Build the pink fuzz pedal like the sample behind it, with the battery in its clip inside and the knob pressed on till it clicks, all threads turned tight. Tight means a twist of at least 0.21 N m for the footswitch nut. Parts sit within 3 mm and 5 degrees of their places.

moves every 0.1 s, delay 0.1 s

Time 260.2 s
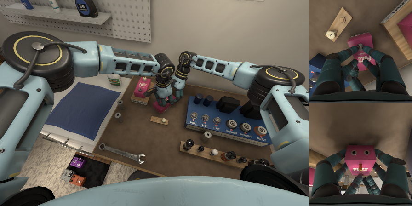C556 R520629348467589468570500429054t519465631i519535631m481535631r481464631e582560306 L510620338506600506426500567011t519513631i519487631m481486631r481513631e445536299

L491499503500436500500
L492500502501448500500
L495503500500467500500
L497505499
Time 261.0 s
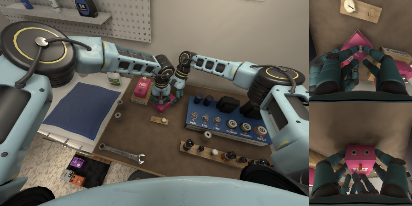C556 R520629348467589468570500429054t519465631i519535631m481535631r481464631e582560306 L507622339500600508400500506011t519514632i519486631m481486631r481513631e448534298

L507502497500549500500i500500501
L508502495500562499500t499499499
L508502493500570499500
L507502491500573499500
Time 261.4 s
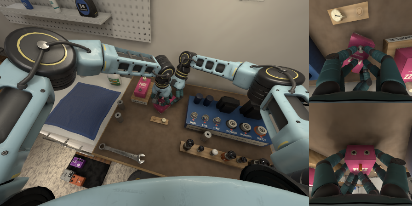C556 R520629348467589468570500429054t519465631i519535631m481535631r481464631e582560306 L509622338505600506420500560013t519515631i519485631m481486631r481513631e446537300

L505502490501574499500
L503502489501575499500i500501500
L500502488500575499500
L498502488500575499500t500497500
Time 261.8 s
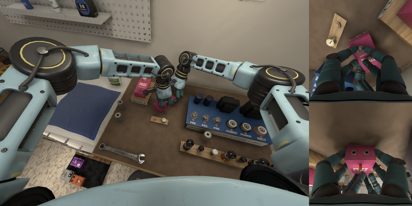C556 R520629348467589468570500429054t519465631i519535631m481535631r481464631e582560306 L511622335508600500495500600013t518515631i519486631m481486631r481513631e443542300

L495502489500574499500
L494502490500574499500e499508501
L492502491500574500500t500497499i500502499
L490502493500575500500
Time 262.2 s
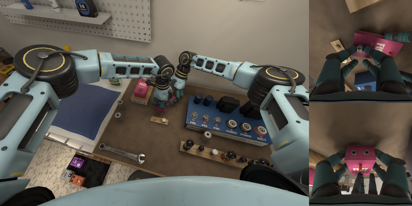C556 R520629348467589468570500429054t519465631i519535631m481535631r481464631e582561306 L510622332505600494574500568013t519514631i519485632m481486631r481513631e442544301

L489502495499575500500
L488502497499575500500i500503499
L488502500499574500500
L489502502499574500500i500504499
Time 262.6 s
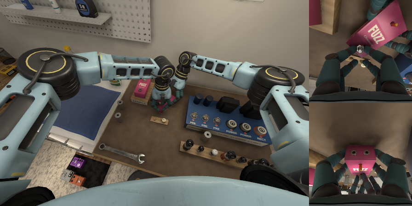C556 R520630348467589468570500429054t519465631i519535631m481535631r481464631e582561306 L506623330498600492599501485013t519514631i519485631m481486631r481513631e442546301

L490502505499574500500
L491502507499575500500
L493502508499575500500i500505499
L495502509499575500500
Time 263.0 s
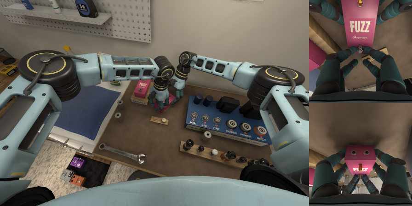C556 R520630348467589468570500429054t519465631i519535631m481535631r481464631e582561306 L503623333493600496551500414013t519514631i519485631m481486631r481513631e441547301

L498502510500574500500
L500502510500573500500i500505499e501501500
L502502508500565500500e502499500
L503501506500553501500t499498500i500505499e503500500
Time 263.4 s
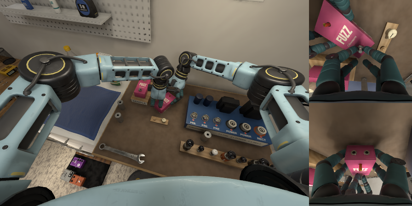C556 R520629348467589468570500429054t519465631i519535631m481535631r481464631e582561306 L503622336493600503468500405012t519514631i519485631m481486631r481513631e441547301

L502499503500534501500
L501496501i500505499
L500494500
L499493499t500498499i500505499
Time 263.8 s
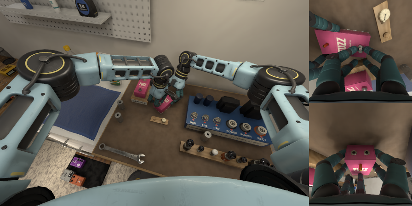C556 R520629348467589468570500429054t519465631i519535631m481535631r481464631e582560306 L503622338494600505435500424011t518514631i519487631m481486631r481513631e441546301

L499495499
Lt501501500
Li500502499
hold
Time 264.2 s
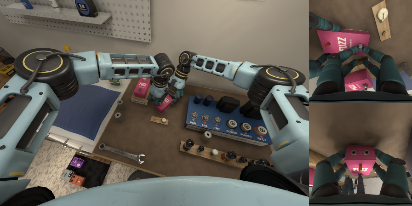C556 R520629348467589468570500429054t519465631i519535631m481535631r481464631e582560306 L503620338493600506434500425009t519513631i519488631m481486631r481513631e441546301

Lt500501500i500501499
hold
L499499498500493500500i500500499
L498499496500479500500
L497499494500461500500i500499500
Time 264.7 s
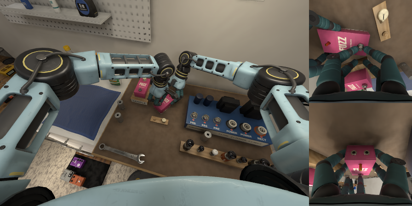C556 R520629348467589468570500429054t519465631i519535631m481535631r481464631e582560306 L503620337493600505441500419010t519514631i519488630m481486631r481513631e441546301

L496500491500445500500
L497500489500435500500i500499501
L499500489500431500500i500499501
L501499489500429500500
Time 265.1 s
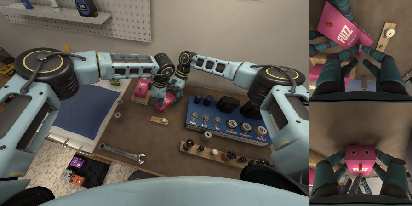C556 R520629348467589468570500429054t519465631i519535631m481535631r481464631e582560306 L502620334492600499509500400011t519514631i519487631m481486631r481513631e441546301

L503499489500429500500
L505499490500429500500
L507500492501428500500e502497500
L508500494500428500500e503496500
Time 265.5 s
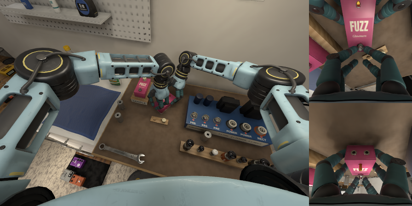C556 R520629348467589468570500429054t519465631i519535631m481535631r481464631e582560306 L504620331495600493581500442011t519514631i519486631m481486631r481513631e441546301

L509499496500428500500
L509499498500429500500
L509499500500429500500
L509500502500429500500
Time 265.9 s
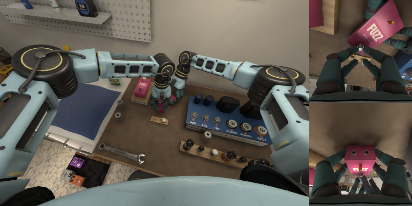C556 R520629348467589468570500429054t519465631i519535631m481535631r481464631e582560306 L508620330502600492597500524011t519514631i519486631m481486631r481513631e442544300

L508500504500428500500
L507500506500428500500
L505499508500428500500
L503499509500429500500e504489498
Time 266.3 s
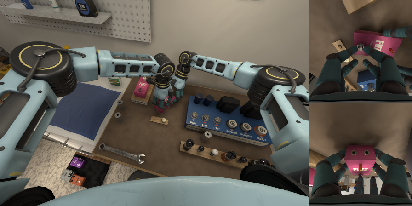C556 R520629348467589468570500429054t519465631i519535631m481535631r481464631e582560306 L511620333507600496545500589011t519514631i519486631m481486631r481513631e442542300

L501499509500429500500
L499499508500434500500
L498499507500442500500
L497501505500458500500
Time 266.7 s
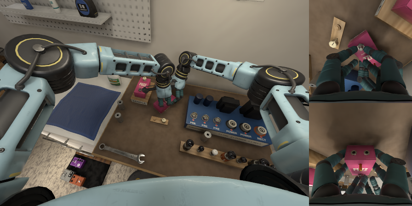C556 R520630348467589468570500429054t519465631i519535631m481535631r481464631e582561306 L511620336508600502467500594011t519514631i519486631m481486631r481513631e444538300

L498505503501477500500
L499507500
L499507499500498500500
L499505498500508500500
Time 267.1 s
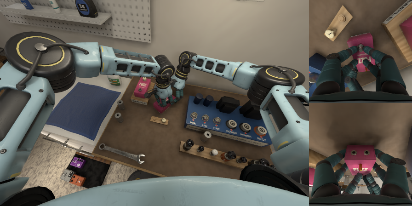C556 R520629348467589468570500429054t519465631i519535631m481535631r481464631e582561306 L511622337507600504449500586012t519514631i519486631m481486631r481513631e445538300

L500503496500522500500
L501502493500540500500
L501502490500557500500
L499502489500568499500
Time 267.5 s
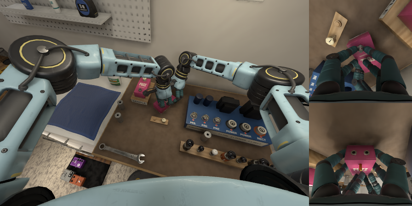C556 R520630348467589468570500429054t519465631i519535631m481535631r481464631e582561306 L511623335508600501486500599012t519515631i519486631m481486631r481513631e444540300

L497502488500573499500t500499500
L495502489500575500500
L493502490500575500500
L491502492500575500500t500498500
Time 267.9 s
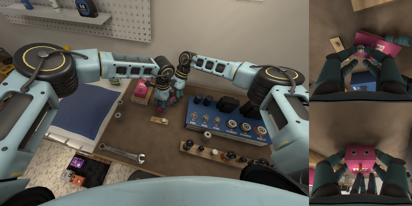C556 R520630348467589468570500429054t519465631i519535631m481535631r481464631e582561306 L510623331505600494575500566012t519514631i519486631m481486631r481513631e443544301

L489502494499575499500
L488502496499575500500e498507500
L488502498499575500500e501503500
L488503501499575500500
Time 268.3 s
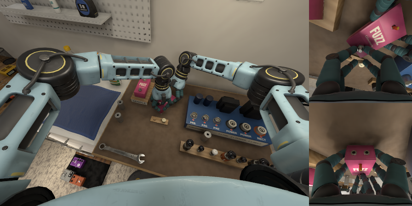C556 R520629348467589468570500429054t519465631i519535631m481535631r481464631e582560306 L506622330498600492599501484012t519514631i519485631m481486631r481513631e442546301

L489503503499576500500
L490503506499576500500i500502499
L491503508499575500500
L493503508499570500500
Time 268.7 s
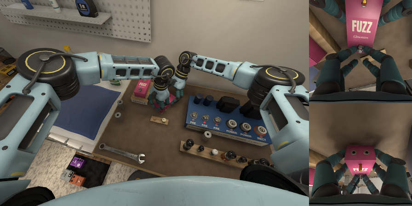C556 R520629348467589468570500429054t519465631i519535631m481535631r481464631e582561306 L503622332493600496558500419012t519513631i519485631m481486631r481513631e442546301

L495502507499560500500
L497501505500544501500t499500501
L498497503500525501500i500503500
L498495500
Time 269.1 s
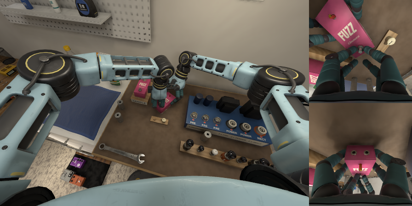C556 R520629348467589468570500429054t519465631i519535631m481535631r481464631e582560306 L502622335492600500505500400013t519514632i519485631m481486631r481513631e441547301

L498494499500504500500i500504500
L499494499t500499499
Li500501500
Li500499500
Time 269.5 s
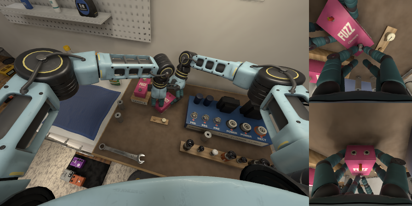C556 R520629348467589468570500429054t519465631i519535631m481535631r481464631e582560306 L502620335492600500502500400010t518513631i519487631m481486631r481513631e441546301

hold
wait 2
L499500497500487500500
L499500494500472500500
L500500492500455500500
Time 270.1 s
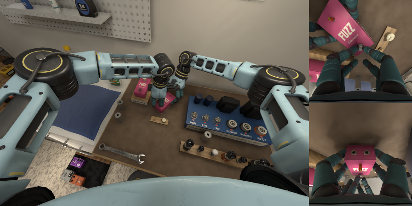C556 R520629348467589468570500429054t519465631i519535631m481535631r481464631e582560306 L502620334492600499510500400011t518513631i519486631m481486631r481513631e441546301

L502500491500444500500e502498500
L504500491500438500500
L506500492500435500500
L507500493500434500500
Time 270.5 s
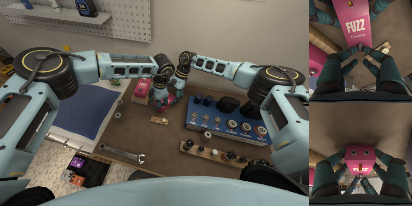C556 R520629348467589468570500429054t519465631i519535631m481535631r481464631e582560306 L503621331494600494569500427011t518513631i519486631m481486631r481513631e441545301

L508500495500436500500
L507499497500443500500
L506500498500454500500
L504502498500470500500
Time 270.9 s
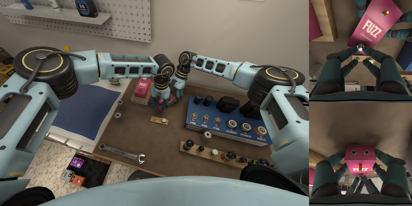C556 R520629348467589468570500429054t519465631i519535631m481535631r481464631e582560306 L506621330499600491600500493011t518513631i519486631m481486631r481513631e441545301

L501503499
L500503499
hold
hold
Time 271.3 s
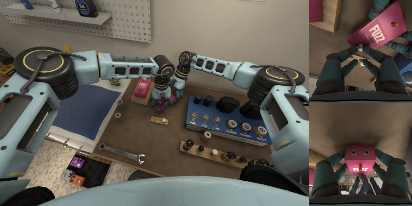C556 R520629348467589468570500429054t519465631i519535631m481535631r481464631e582560306 L507622330501600491599500512011t518513631i519486631m481486631r481513631e441545301

Lt500501500
hold
Lt501501500
Li500506500m500505500r500495500
hold
Li500503500m500505500r500494500
Li500500499m500506500r500494500
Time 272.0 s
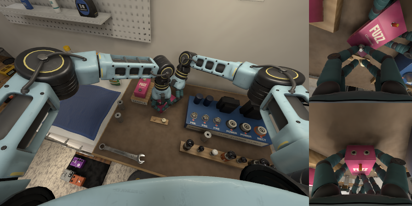C556 R520629348467589468570500429054t519465631i519535631m481535631r481464631e582560306 L507622330501600491599500511010t519514631i519489632m481490631r481510631e441545301

Li500503499m500502500r500499500
Lt499494498i500511496m500508496r500493496
Li500512496r500492496
hold
